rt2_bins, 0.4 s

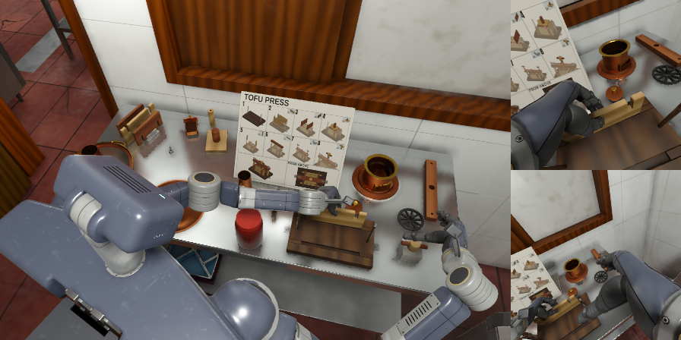R 538 -456 353, 35 68 -64, 89 -45 0, 96, tips 15 -12 123, 21 106 124, 4 106 125, -13 107 122, -28 104 102. L 622 -214 109, 12 -35 -93, -95 -32 -1, 8, tips 15 -33 124, 24 -56 126, 7 -55 125, -10 -43 55, -22 -42 50. Base. Camera -71 -349 1179, 51 34 -79, 53 -85 -2

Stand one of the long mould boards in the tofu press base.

0 128 128 128 128 128 128 0 128 128 128 128 128 128 128 128 128 128 128 128 128 128 128 129 128 126 127 126 126 255 128 128 128 128 128 128 128 128 128 128 128 128 128 128 128 128 128 128
